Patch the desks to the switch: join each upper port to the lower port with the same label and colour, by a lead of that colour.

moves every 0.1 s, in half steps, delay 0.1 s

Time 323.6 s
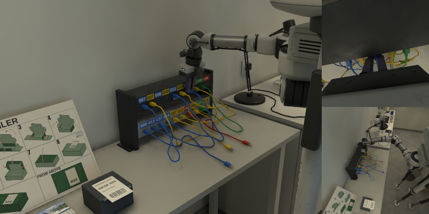C522 R526627606488598513575500567013e612570556

R500498500
R500498500
hold
hold
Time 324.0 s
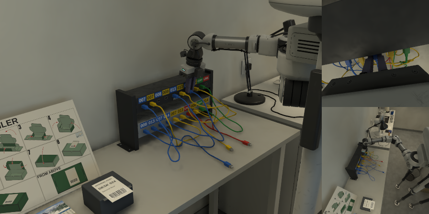C522 R526627606487598514574500567013e613571556

R500498500500500502511
hold
hold
hold
hold
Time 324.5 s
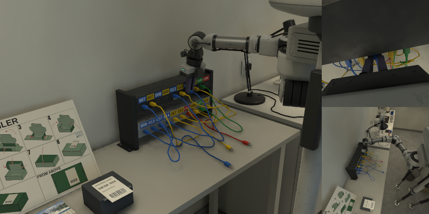C522 R526627606486598514574501567024e613571556

hold
R501492496
R507478491
R523460478500502500500
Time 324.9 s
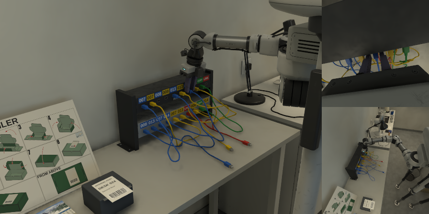C522 R526625605486598515574501567024e614570556

R544448460500510500500
R556450450500524500500
R559462453498544502500
R554476462499558504500
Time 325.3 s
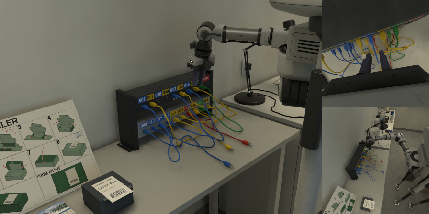C522 R537615596488598517585501552024e626563551

R551484469499564504500
R550488473500564502500
R551490479500564502500
R551494481501564504500
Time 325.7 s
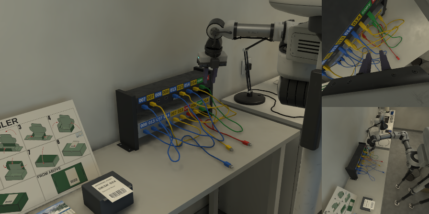C522 R548612590495597522600503507024e635558545

R552496483501566504500
R552498483502566502500
R552500483502564502500e525492481
R554502483502564502500e525490479
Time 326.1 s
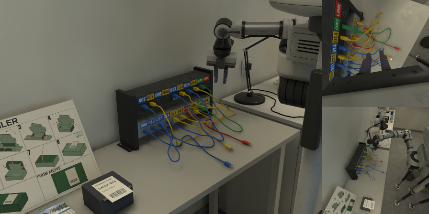C522 R560611586504597524591506459024e641555540

R551502481502564502500e523488480
R550504475502564502500
R546508470502564502500
R541512465504564499500
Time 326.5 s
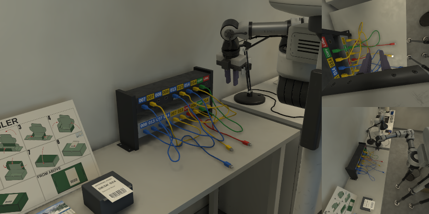C522 R570612581514597521562508422024e646552536

R538514463504564499500
R532520462502566500500
R528530463502566500500
R522536466504564499500
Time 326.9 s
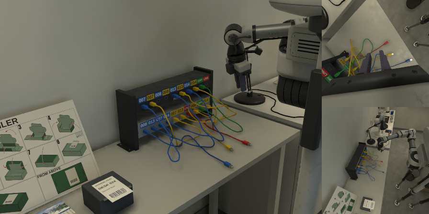C522 R578618572524596513512511401024e648550534

R517542471504564497500
R512548478502564498500
R507552483502564498500
R506554487504564497500
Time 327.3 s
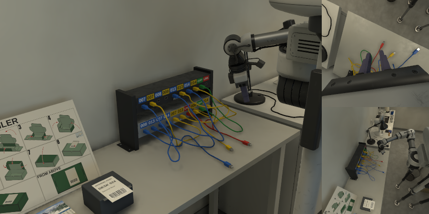C522 R581627567530595503471512405024e646553536

R505554491504564497500
R503558495502564498500
R501566496501562496500e489548520
R502578498501548496500
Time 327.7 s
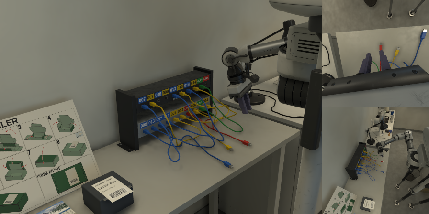C522 R581640566531595490431515429024e644561540

R502592498501526496500
R502588498501508496500
R500570500
R500550500
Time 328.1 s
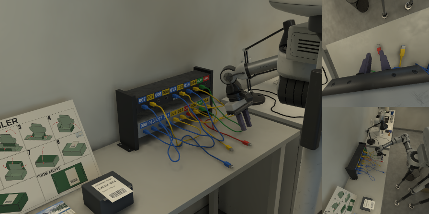C522 R581659566532594487424517437024e641571543

R502536500
R500526500
R498518502
R500510500
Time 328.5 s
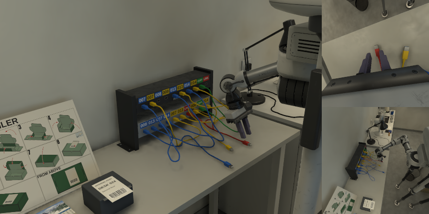C522 R581664566532594487424517437024e640574544

hold
R500500500
hold
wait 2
R500502500499500504500
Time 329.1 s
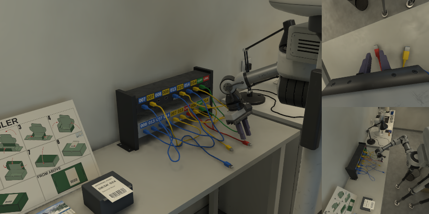C522 R581665566532594487424517437024e640574544

R500504500499500508500
R500508500498500514500
R500512500496500521500
R500518500496498521500
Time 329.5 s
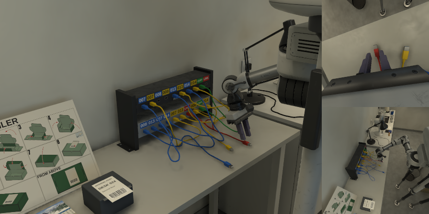C522 R581666566524596486423510437024e645577541

R500522500497498517500
R500522500498498511500
R502520500499500506500
R502514500
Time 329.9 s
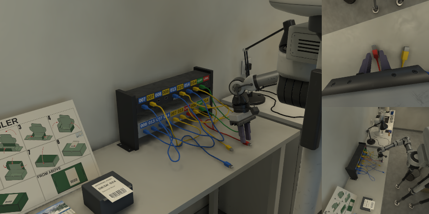C522 R581670566514598484423500436024e648580538

R500510500
hold
hold
hold
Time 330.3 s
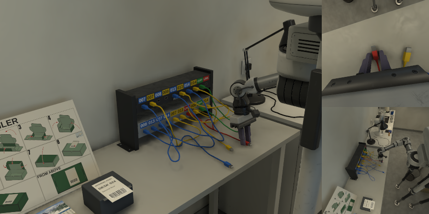C522 R581672565513598484423500436024e648581538

hold
hold
R500500500500500500476
hold
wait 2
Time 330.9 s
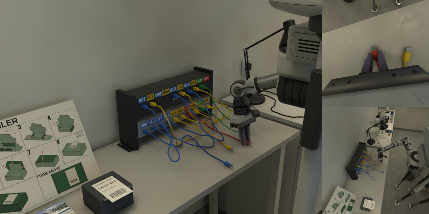C522 R581672565513598484423500436013e648581538

hold
hold
R500490500
R496470503
R491444506e502476500
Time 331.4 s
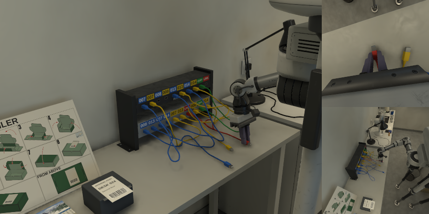C522 R581669566513598484423500436013e649579538

R488418510
R481400518500498500500
R474390523500494500500
R474400523498480500500
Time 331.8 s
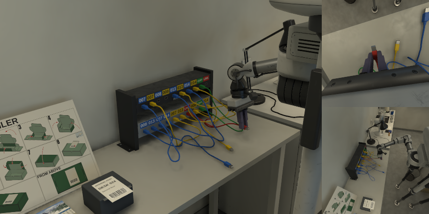C522 R577649569513598485424500435013e647569539

R477424522498458500500
R481444520500444500500
R485456517500440500500
R486462515500438500500
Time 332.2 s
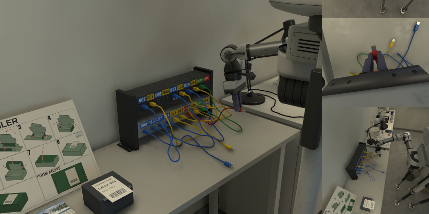C522 R573635574518598490453500412013e642562541

R489466516500438500500e490486504
R489466518500438500500e490490504
R491466520500436500500e494488501
R494464521500436500500e498486498
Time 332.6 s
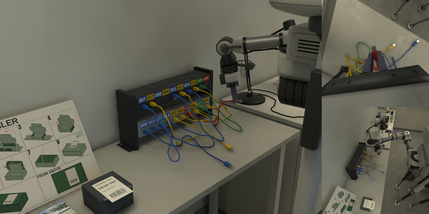C522 R571628578521598499498500400013e640559542

R496466521500438500500
R498466523500438500500
R502468524500438500500
R505470528500438500500
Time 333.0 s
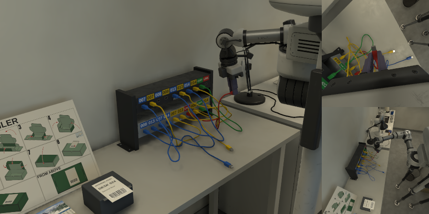C522 R570620583519598509544500410013e641556541

R507474531500438500500
R508480533500438500500
R508486537502436500500
R505490540502436500500
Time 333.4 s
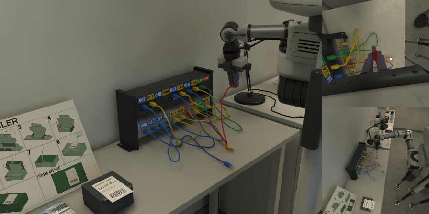C522 R572616590513598517580500440013e644556539

R499494541500438500500
R493498540500438500500
R488504539500438500500
R486506537500436500500
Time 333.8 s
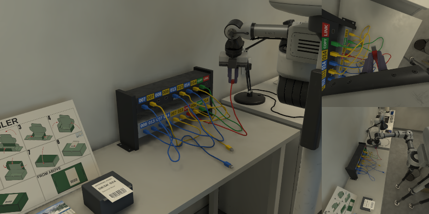C522 R571615598504598520598500482013e645559539

R484510535500436500500
R483512533500438500500
R481516534502438500500
R477520532502438500500
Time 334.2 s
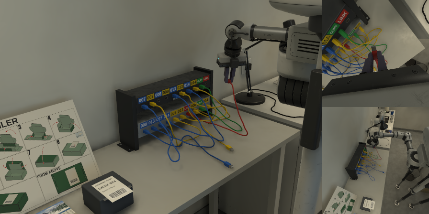C522 R567618606494598520596500529013e643564541

R476524535500438500500
R470530538500446500500
R465536543502462500500
R464534541502478500500
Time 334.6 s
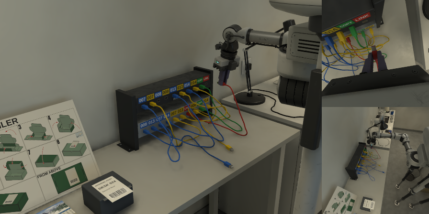C522 R561624614487598516578500563013e636570546

R469522534
R476512526500498500500
R483504519
R488500514
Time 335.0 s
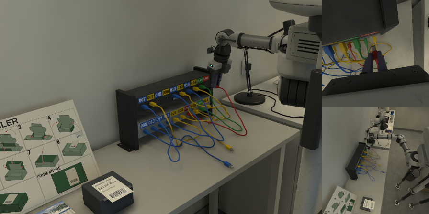C522 R555628620486598515575500566013e629572550

R490500512
hold
R498500502
hold
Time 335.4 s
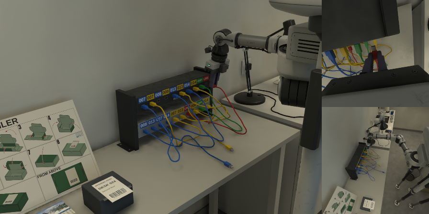C522 R554628622486598516575500566013e627572551

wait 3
R496498503500498498500
R493498507497498496500
R492500510
R493500509
R493500507
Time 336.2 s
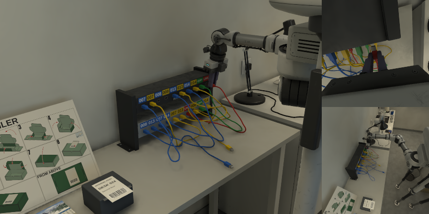C522 R553628623488598514575500567013e624572553

R495498507
R495500507
R495500507
R493500507
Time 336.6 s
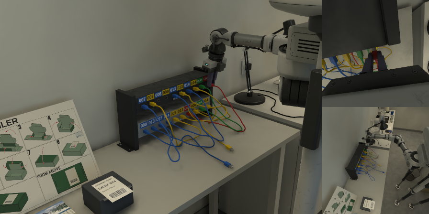C522 R551628625487598514575500567013e622572553

R493498507
R495498505
hold
hold
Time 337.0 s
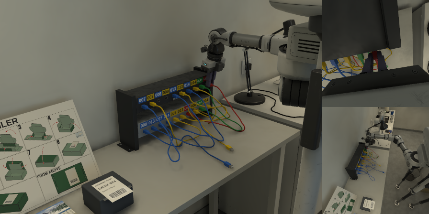C522 R551628626488598514575500567013e621572554

hold
R491498508
R486498515
R484498515
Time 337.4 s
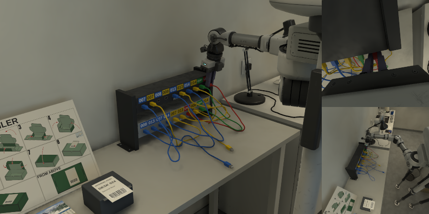C522 R550628627488598513575500567013e619572554

R484498515
R486498515
hold
hold
R494498503
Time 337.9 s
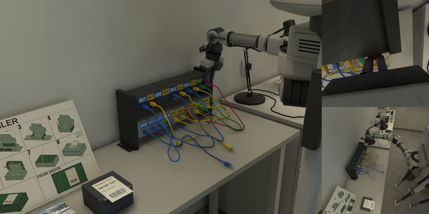C522 R549628627489599512575500567013e617572555

R501498496
R503498493
R505498491
hold
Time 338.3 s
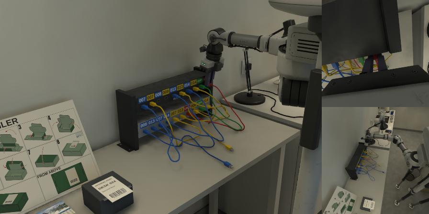C522 R549628627487598515575499566013e620572554

hold
hold
R500498498
R494498503
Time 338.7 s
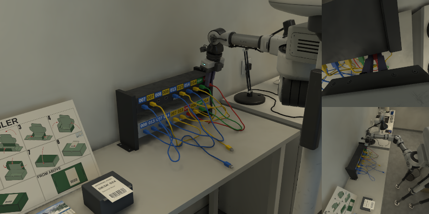C522 R549628627487598515575500566013e620572554

R491498508
R490498510
R488498512
hold
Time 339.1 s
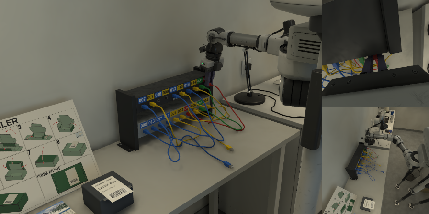C522 R549628627489599512575500567013e617572555

R490498510505500503500
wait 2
R496498503
R501498496
R503498493
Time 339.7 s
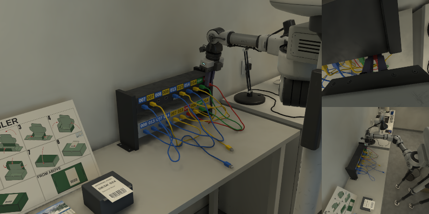C522 R549628627488598514575500566013e619572554

R503498493
R503498493
hold
hold
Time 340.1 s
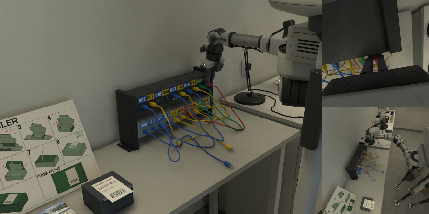C522 R549628627487598515575499566013e620572554

R505498493498500500511
hold
hold
hold
R502498498
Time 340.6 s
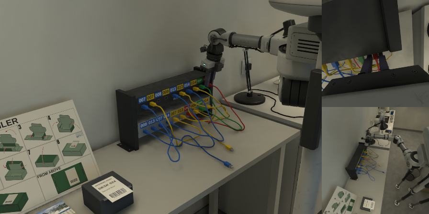C522 R550628626487598515575500566024e621572554

hold
R502492498
R507476493
R520460476
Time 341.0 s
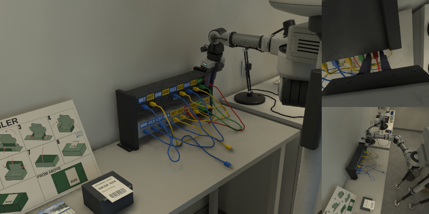C522 R551625626487598515575500566024e622570553

R536448451500504500500
R547448433500518500500
R548458425498536500500
R542472424498550500500
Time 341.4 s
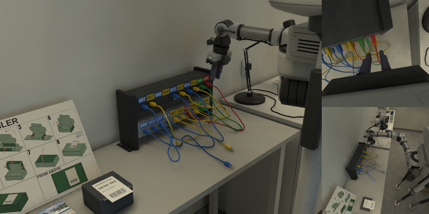C522 R558616615488598516581500559024e635564546

R534482427498558500500
R526488430500562500500
R521492431500564500500
R516496430498564500500
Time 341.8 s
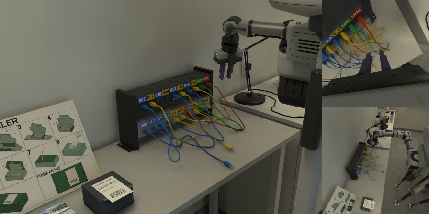C522 R565612599496598520598500520024e644557539

R512498429498562500500
R506500428498562500500
R504500428500564500500e503482491
R500502429500564500500e499482494
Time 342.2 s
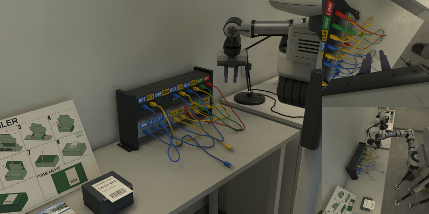C522 R567611584505598519596500473024e646552536

R496504428498562500500
R492506428498562500500
R490506429500564500500
R490506429500564500500
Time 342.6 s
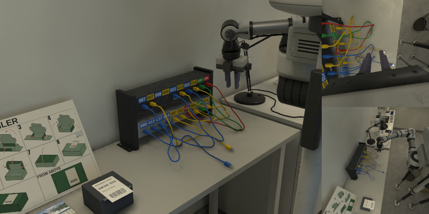C522 R566612568514598515574500432024e644547535

R488508429500564500500
R486510429498564502500e487516517
R484512430498562502500e487522519
R484516432500562500500e480504516
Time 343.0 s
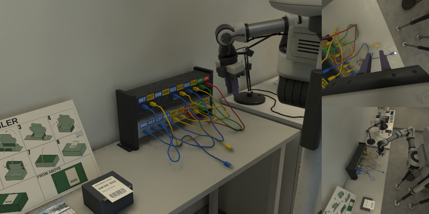C522 R563614553518598507535500406024e641547538

R482518432500564500500
R482524434500564500500
R483530436498564500500e483514517
R484538442498564500500e488538522
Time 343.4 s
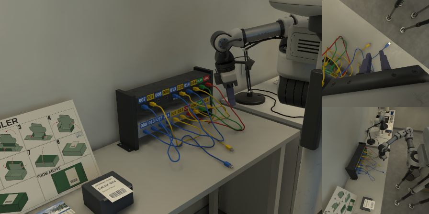C522 R560619538520598498488501401024e636547541

R485548450500562500500e489536520
R489556459500562500500
R490562467500564500500
R494570477500562500500
